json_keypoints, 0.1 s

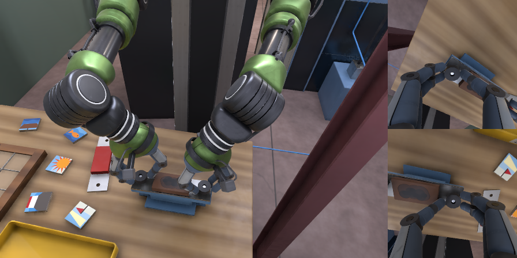R 477 -200 80, 0 0 -100, 7 -100 0, 27, tips 0 -22 145, 12 23 146, -12 22 146. L 512 -59 78, 0 2 -100, 28 -96 -1, 27, tips 0 23 145, 12 -21 146, -12 -21 146. Base. Camera 788 -119 558, -68 7 -73, 7 100 4
{"right": {"points": [477.8, -199.1, 200.1, 475.7, -176.1, 80.0, 478.9, -223.2, 80.3], "thumb": [0.0, -22.1, 145.3], "index": [11.5, 22.8, 146.4], "middle": [-11.5, 21.8, 146.2]}, "left": {"points": [512.4, -61.1, 197.5, 519.0, -81.7, 77.2, 505.9, -36.9, 77.9], "thumb": [0.0, 22.8, 145.0], "index": [11.5, -20.9, 146.2], "middle": [-11.5, -21.1, 146.4]}, "base": [0.0, 0.0, 0.000]}

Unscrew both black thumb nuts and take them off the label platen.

{"right": {"points": [477.2, -200.2, 200.3, 489.4, -179.4, 80.3, 465.5, -221.5, 80.4], "thumb": [0.0, -24.1, 145.3], "index": [11.5, 21.9, 145.4], "middle": [-11.5, 22.4, 146.2]}, "left": {"points": [511.7, -61.3, 199.8, 504.4, -83.1, 79.7, 518.7, -38.3, 79.9], "thumb": [0.0, 22.4, 144.8], "index": [11.5, -21.8, 146.2], "middle": [-11.5, -21.8, 146.4]}, "base": [0.1, 0.1, 0.000]}
